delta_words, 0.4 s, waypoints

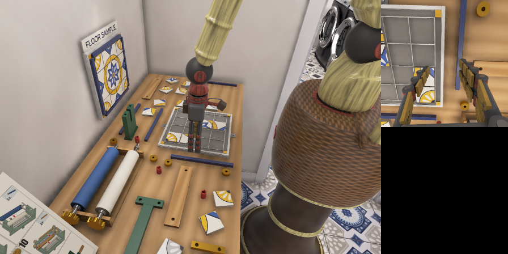R 37 578 658, 0 100 1, -12 1 -99, 65. Base. Camera 646, 2 62 79, 100 -3 0

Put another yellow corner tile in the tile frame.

R right 66 down 2 near 154 ccw 10
